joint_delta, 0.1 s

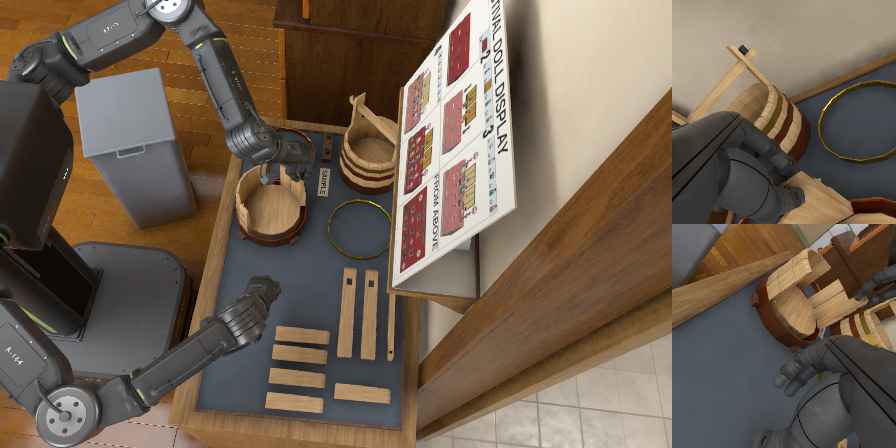R joints 72 44 -72 88 101 -65 -57, 553 -136 108, 15 0 -99, -2 100 0, 38, tips 13 14 104, 20 64 106, 5 65 105, -9 34 56, -18 33 50. L joints 116 28 -127 98 68 -66 105, 603 152 160, 6 -2 -100, -88 -46 -4, 3, tips 13 -29 104, 20 -44 106, 5 -45 105, -8 -35 47, -18 -35 42. Torso joints 619. Base. Camera 669 -495 1183, 2 46 -89, 99 8 6

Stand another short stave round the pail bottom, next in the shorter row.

R500500500500500500500499t500500500i500500500r500500500l500500500 L493500498502491502509497t503488496i498508497m500504498r500500500l500500500 B500500500
